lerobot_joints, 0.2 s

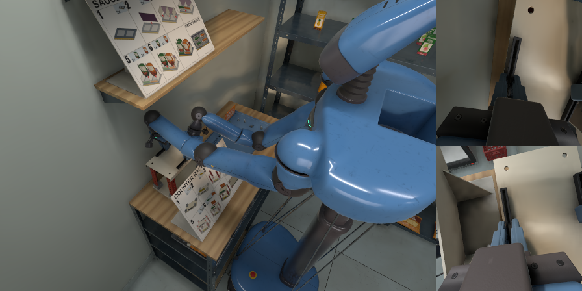R joints -19 35 81 30 -103 -59, 591 78 1052, 0 51 -86, 100 -2 -1, 12. L joints -8 60 38 11 -96 -82, 727 82 1049, 0 -19 -98, -100 2 0, 12. Torso joints 750. Base. Camera 53 691 1984, 35 -59 -73, -85 -53 2
{"right_j1.pos": -19.4, "right_j2.pos": 35.0, "right_j3.pos": 81.1, "right_j4.pos": 29.6, "right_j5.pos": -102.7, "right_j6.pos": -58.9, "right_grip.pos": 13, "left_j1.pos": -8.1, "left_j2.pos": 60.0, "left_j3.pos": 37.6, "left_j4.pos": 10.7, "left_j5.pos": -95.9, "left_j6.pos": -82.1, "left_grip.pos": 13, "t1.pos": 749.6, "forward.pos": 0.0, "left.pos": 0.0, "turn_left.pos": 0.0}

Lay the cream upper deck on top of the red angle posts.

{"right_j1.pos": -19.7, "right_j2.pos": 34.5, "right_j3.pos": 81.9, "right_j4.pos": 29.4, "right_j5.pos": -102.4, "right_j6.pos": -57.8, "right_grip.pos": 0, "left_j1.pos": -8.1, "left_j2.pos": 59.7, "left_j3.pos": 37.8, "left_j4.pos": 10.8, "left_j5.pos": -96.4, "left_j6.pos": -82.5, "left_grip.pos": 0, "t1.pos": 749.8, "forward.pos": 0.0, "left.pos": 0.0, "turn_left.pos": 0.0}
